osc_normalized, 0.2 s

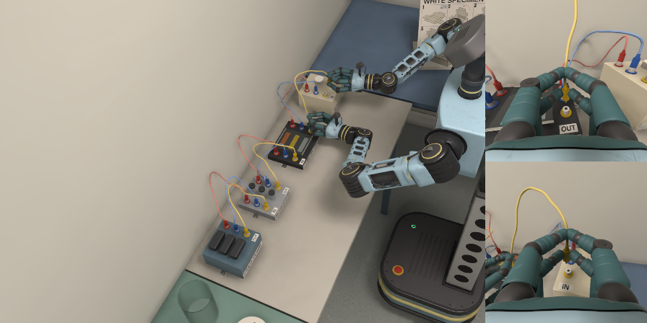R 566 -189 180, 98 19 -2, 19 -98 -1, 0, tips 19 -3 130, 19 6 131, -19 11 130, -19 -10 130. L 586 -35 94, 99 -15 -1, -15 -99 0, 0, tips 18 3 132, 19 -7 132, -19 -11 130, -19 10 130. Base. Camera 1 1263 1615, 38 -51 -77, -88 -45 -13

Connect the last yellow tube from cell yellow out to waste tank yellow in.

[0.000, 0.000, 0.000, 0.000, 0.000, 0.000, 1.00, 0.000, 0.000, 0.000, 0.000, 0.000, 0.000, 0.000, 0.000, 0.000, 0.000, 0.000, 0.000, 0.000, -0.001, -0.057, 0.000, 0.000, 0.000, 1.00, 0.000, 0.000, 0.000, 0.000, 0.000, 0.000, 0.000, 0.000, 0.000, 0.000, 0.000, 0.000, 0.000, 0.000, 0.000]
